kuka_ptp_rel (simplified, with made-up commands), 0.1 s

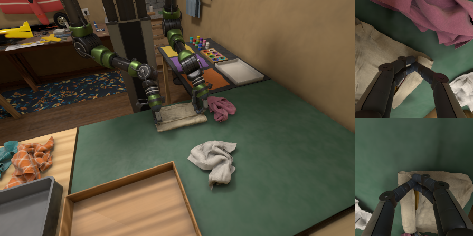R joints -44 -6 90 -40 -53 -120, 420 8 34, 14 0 -99, -99 1 -14, 0, tips 0 -3 145, 12 5 147, -12 5 147. L joints -3 -18 102 -24 -40 -143, 430 229 41, 14 -1 -99, 93 34 13, 0, tips 0 2 145, 12 -6 147, -12 -5 147. Torso joints 737. Base. Camera 985 -63 600, -69 21 -70, 32 95 -4

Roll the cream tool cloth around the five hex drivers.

; hold
